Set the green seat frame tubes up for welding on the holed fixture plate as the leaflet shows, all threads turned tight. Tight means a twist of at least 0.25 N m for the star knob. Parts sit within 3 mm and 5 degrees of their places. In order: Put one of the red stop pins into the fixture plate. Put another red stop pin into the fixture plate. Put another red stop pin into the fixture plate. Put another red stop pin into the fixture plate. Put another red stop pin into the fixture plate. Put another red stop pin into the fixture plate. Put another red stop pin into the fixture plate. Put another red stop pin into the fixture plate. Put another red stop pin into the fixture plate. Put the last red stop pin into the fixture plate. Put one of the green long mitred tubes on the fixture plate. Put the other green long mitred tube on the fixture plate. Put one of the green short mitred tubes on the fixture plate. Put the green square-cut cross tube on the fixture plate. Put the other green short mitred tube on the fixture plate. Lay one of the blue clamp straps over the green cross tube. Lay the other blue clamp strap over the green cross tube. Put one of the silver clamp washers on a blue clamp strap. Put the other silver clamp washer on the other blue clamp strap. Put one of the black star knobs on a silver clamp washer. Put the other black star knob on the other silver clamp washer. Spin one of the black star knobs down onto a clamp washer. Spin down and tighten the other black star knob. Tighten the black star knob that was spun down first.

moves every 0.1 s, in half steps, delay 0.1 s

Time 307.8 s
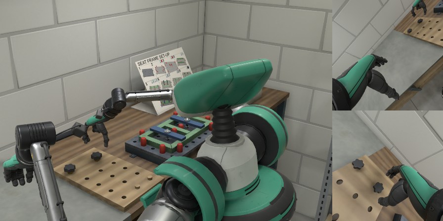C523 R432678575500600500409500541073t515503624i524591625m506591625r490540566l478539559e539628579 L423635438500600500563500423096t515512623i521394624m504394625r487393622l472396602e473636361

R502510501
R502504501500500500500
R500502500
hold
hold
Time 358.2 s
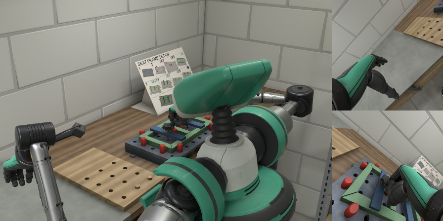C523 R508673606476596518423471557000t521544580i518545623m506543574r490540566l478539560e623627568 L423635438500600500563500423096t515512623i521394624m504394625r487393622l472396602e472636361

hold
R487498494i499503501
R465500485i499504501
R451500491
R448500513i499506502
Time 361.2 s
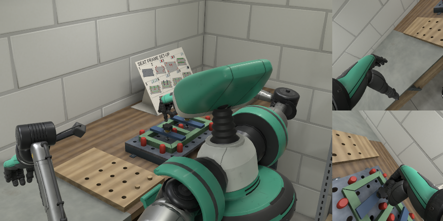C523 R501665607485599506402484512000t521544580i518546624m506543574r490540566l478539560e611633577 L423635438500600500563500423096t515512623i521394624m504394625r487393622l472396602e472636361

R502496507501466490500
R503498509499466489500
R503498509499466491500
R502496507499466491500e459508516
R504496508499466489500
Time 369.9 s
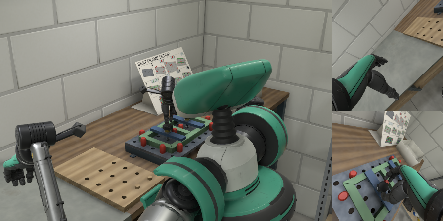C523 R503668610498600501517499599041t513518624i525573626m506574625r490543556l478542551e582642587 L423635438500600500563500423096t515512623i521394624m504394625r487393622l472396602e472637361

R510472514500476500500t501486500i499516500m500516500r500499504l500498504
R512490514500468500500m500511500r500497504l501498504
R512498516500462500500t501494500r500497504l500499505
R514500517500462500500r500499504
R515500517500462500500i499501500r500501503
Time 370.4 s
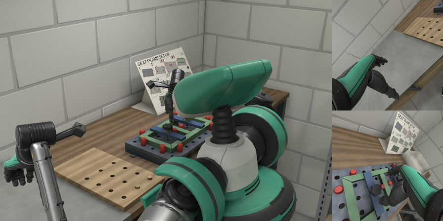C523 R505663614498600501489499599072t514503624i524590626m506590625r490540563l478539557e590639586 L424635439500600500563500423096t515512623i521394624m504394625r487393622l472396602e472637361

R514500517500462500500r500500502l501500501
R513500519500462500500r500500502
R515500519500462500500
R515498519500462500500
R514498517500462500500
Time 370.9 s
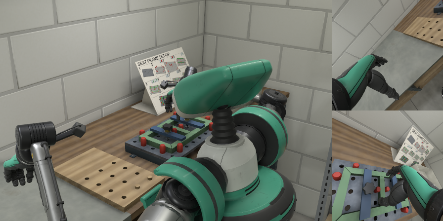C523 R509664619499600500455499589073t515503624i523591626m506591625r490540566l479539559e602636582 L424635438500600500563500423096t515512623i521394624m504394625r487393622l472396602e472637361

R513498519499462502500
R513500519499462502500
R515500519500462500500
R515500517500462500500
R514498517500462500500
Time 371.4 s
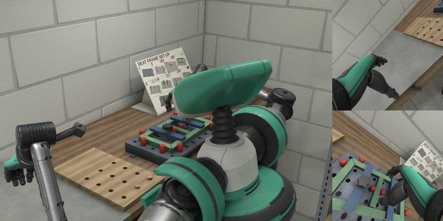C523 R513664624499600500426500567073t515503624i523591626m506591625r490540566l479539559e609634578 L424635438500600500563500423096t515512623i521394624m504394625r487393622l472396602e472637361

R514500517500462500500
R514500517500462500500
R513500519500462500500
R513500519500460500500
R514500517500460500500
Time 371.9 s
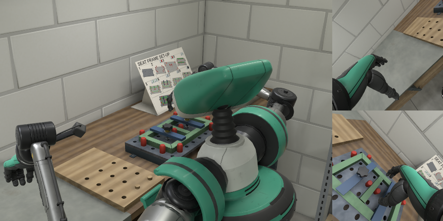C523 R517664629499600499407500537073t515503624i523591626m506591625r490540566l479539559e610634578 L424635438500600500563500423096t515512623i521394624m504394625r487393622l472396602e472637361

R514498517500462500500
R514498517502462501500
R512500514502462501500
R510500514500462500500
R508498513500462500500e466504514
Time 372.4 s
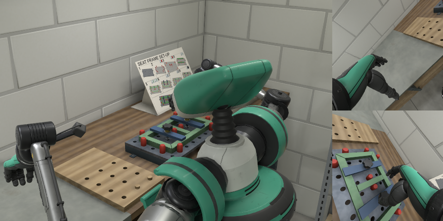C523 R520664634499600500400499502073t515503624i523591626m506591625r490540566l479539559e605636581 L424635438500600500563500423096t515512623i521394624m504394625r487393622l472396602e472637361

R507498511500462500500
R508498509503462499500
R508502509503462499500
R508500509500464500500
R507500511500470500500
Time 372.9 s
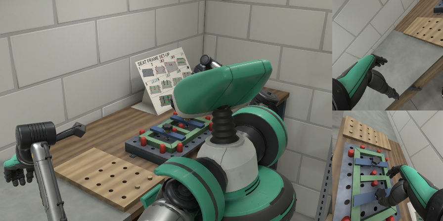C523 R522664636500600500406500467073t515503624i523591626m506591625r490540566l479539559e595637584 L424635438500600500563500423096t515512623i521394624m504394625r487393622l472396602e472637361

R512504516501482498500
R514508521
R512506516
R506504506
R502502501
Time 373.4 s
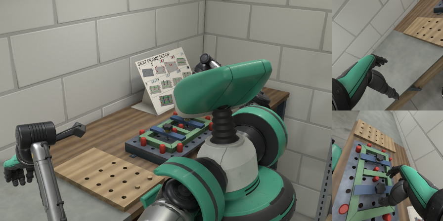C523 R525665640500600500410500457073t515503624i523591626m506591625r490540566l479539559e587637586 L424635439500600500563500423096t515512623i521394624m504394625r487393622l472396602e472637361

R500502500
R500502500
hold
hold
hold
R502510501499498502500t500507500i500496499m500494500
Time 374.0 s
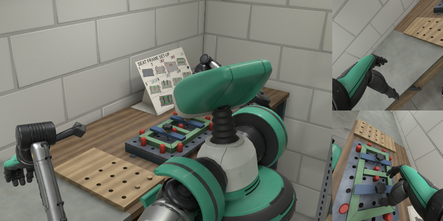C523 R525666640500600500410500457073t515503624i523591626m506591625r490540566l479539559e587638586 L424635439500600500563500423096t515512623i521394624m504394625r487393622l472396602e472637361

R502520501t500512500i500490499m500489500
R502528501500498500500t500513500i500489500m500488500
R502532501t500512500i500487500m500488500
R502528501t500510500i500488500m500488500
R500520500t500509500i500488500m500488500
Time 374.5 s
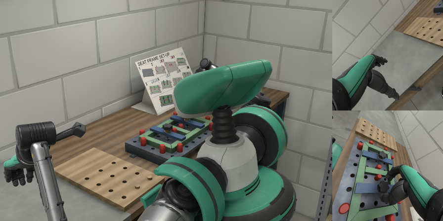C523 R526671641500600500410500455048t515516624i523579625m506578625r490540566l479539559e588639586 L424635439500600500563500423096t515512623i521394624m504394625r487393622l472396602e472637361

R500510500t500509500i500496500m500501500
R502506501t501503499i500499500m500498499
Rt502515496i499495498m500493497r500500497l500501498
Rt503524493i499488497m499485495l500500497
Rt503526492i498487497m499485495r500500497l501500497
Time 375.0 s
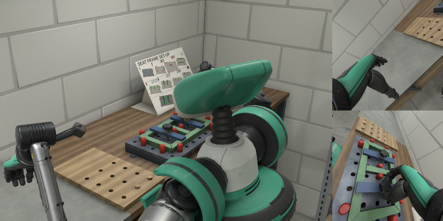C523 R526674640500600500411500455037t515522624i524573625m506574625r490540565l479539559e589640586 L424635438500600500563500423096t515512623i521394624m504394625r487393622l472396602e472637361

Rt502527492i498485497m499483495r500500497l501500498
Rr500500497l501501498
Rl500500498
R499502502500504500500r500500497l500500498
R499502502500524500500
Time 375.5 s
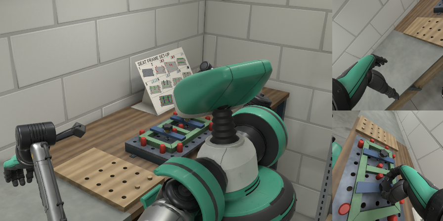C523 R526674640500600500411500455034t515522624i523571625m505572625r490540561l479540555e589640586 L423635438500600500563500423096t515512623i521394624m504394625r487393622l472396602e472637361

R501502503500546500500r500501497l500501498
R502502501500558500500
R502502501500560500500
R501504503500560500500r499501499l500501499
R501504503500562500500
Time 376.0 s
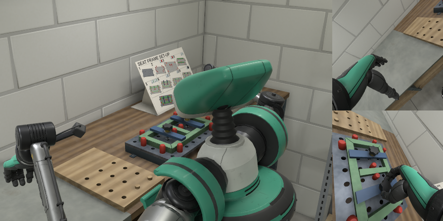C523 R526674640500600500400500493034t515522624i524571625m505572625r491541557l479540552e602638582 L424635438500600500563500423096t515512623i521394624m504394625r487393622l472396602e472637361

R501504503500562500500
R503504503500560500500r500501499l500501499
R503504503500560500500
R503504503500560500500
R503504503500560500500
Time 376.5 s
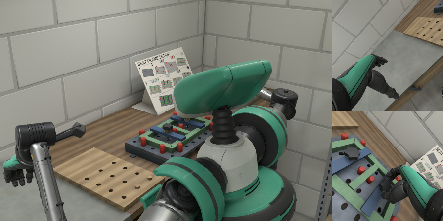C523 R525674640500600500411500546034t515522624i524571625m505572625r490542556l478542551e612633577 L423635438500600500563500423096t515512623i521394624m504394625r487393622l472396602e472637361

R503504503500560500500
R505504504501562498500
R505504504501562498500
R505504504500562500500
R507504504500562500500t507528491i497486496r500501499
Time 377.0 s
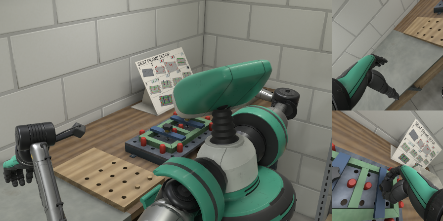C523 R525674640500600501448499585034t512523624i525571625m506572625r490542556l478542551e612633576 L423635438500600500563500423096t515512623i521394624m504394625r487393622l472396602e472637361

R507504504499562497500
R507502504499560497500t510528492
R507502504501548498500e470510516
R510502503501532498500t513528492m500484495
R504500501500488500500
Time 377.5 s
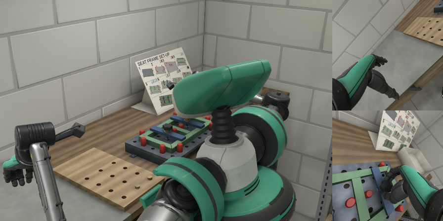C523 R524674640499600501494499600033t508523623i525569625m506572625r490543556l478542551e605637581 L423635438500600500563500423096t515512623i521394624m504394625r487393622l472396602e472637361

Rt516528492
hold
hold
R502500501
Rt508516496i498492498m500491497
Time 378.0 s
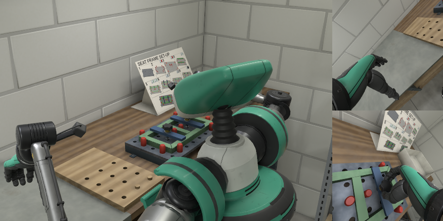C523 R525674640499600500488500599034t511522624i525570625m506572625r490543556l478542551e606636580 L424635439500600500563500423096t515512623i521394624m504394625r487393622l472396602e472637361

R502498501t501501500i500499500m500499500
Rt500499500i500501500m500501500
R502496501t500499500i500502500m500501500
R502490501t501499500i499502500m500502500
R500476500t501498500i499502500m500503500
R501460496t502492500i499508500m500507500r500499502l500499501
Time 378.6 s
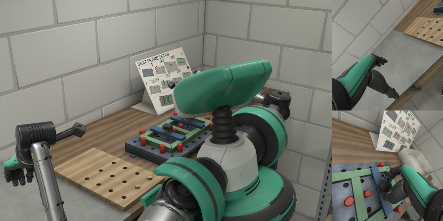C523 R525672640499600500489499599039t511519624i525573625m506574625r490543556l478542551e606636580 L424635439500600500563500423096t515512623i521394624m504394625r487393622l472396602e472637361

R505444491500498500500t503488500i499511500m500510500r500498506l501498505
R512440476500492500500t503491500m500507500r500498504l500498504
R524450457498478499500m500504500r500500505l501498504
R532462445498468499500r500499505l500499504
R535468442500466500500l501499504
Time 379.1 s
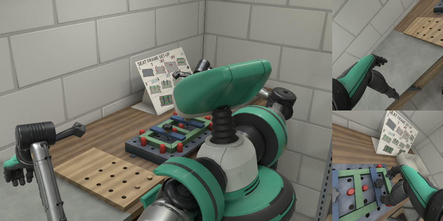C523 R528659634500600500478500598060t514509624i524584625m506584626r490541561l478539556e609633578 L423635439500600500563500423096t515512623i521394624m504394625r487393622l472396602e472637361

R535468442500466500500l500500503
R536466438498464499500r500500502
R536464432497466501500
R538464432497468501500e550488447
R536468440498474499500
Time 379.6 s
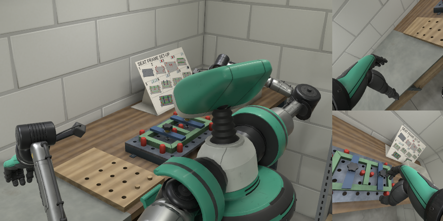C523 R538650617499600500449499586060t515509624i524584625m506584626r490540566l478539559e625626565 L423635439500600500563500423096t515512623i521394624m504394625r487393622l472396602e472637361

R527476454498480499500
R515484471498488499500
hold
R501500498
hold
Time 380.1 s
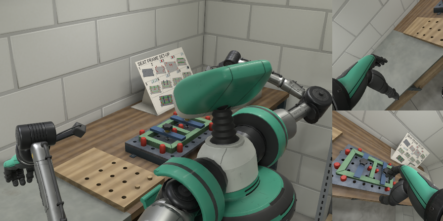C523 R543645608500600500439500579060t515509624i524584625m506584626r490540566l478539559e632625557 L424635438500600500563500423096t515512623i521394624m504394625r487393622l472396602e472637361

hold
hold
hold
hold
hold
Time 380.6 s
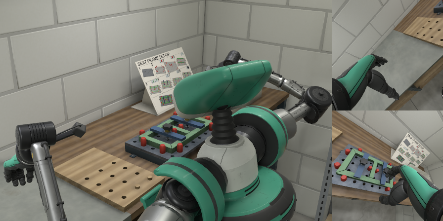C523 R543645608500600500439500579060t515509624i524584625m506584626r490540566l478539559e632625557 L424635438500600500563500423096t515512623i521394624m504394625r487393622l472396602e472637361

hold
hold
hold
hold
hold
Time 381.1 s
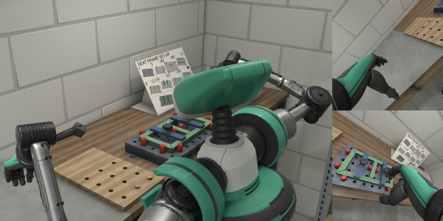C523 R543645608500600499439500579060t515509624i524584625m506584626r490540566l478539559e632625557 L424635439500600500563500423096t515512623i521394624m504394625r487393622l472396602e472637361

done
